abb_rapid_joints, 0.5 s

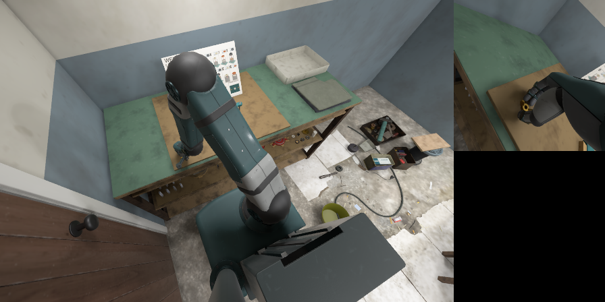R joints -21 40 131 -29 0, 474 174 27, 0 0 -100, 93 36 0, 23, tips 15 28 124, 21 66 125, 4 65 125. Torso joints 692. Base. Head -24 60. Camera 1 145 797, 46 -21 -86, -41 -91 0
MoveAbsJ [-20.9,40.2,131.5,-28.7,-0.3], vmax, fine, tool0;
g_MoveTo 23.1;
Set_thumb [15.4,27.5,124.1];
Set_index [21.3,66.2,125.2];
Set_middle [4.0,65.0,125.0];
Set_torso [692.0];
Set_base [0.0,0.0,0.0];
Set_head [-24.4,59.7];

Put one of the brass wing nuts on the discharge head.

g_MoveTo 9.3;
Set_thumb [15.5,33.6,124.1];
Set_index [21.4,57.2,125.5];
Set_middle [4.0,55.8,125.1];
Set_base [0.1,0.0,0.0];
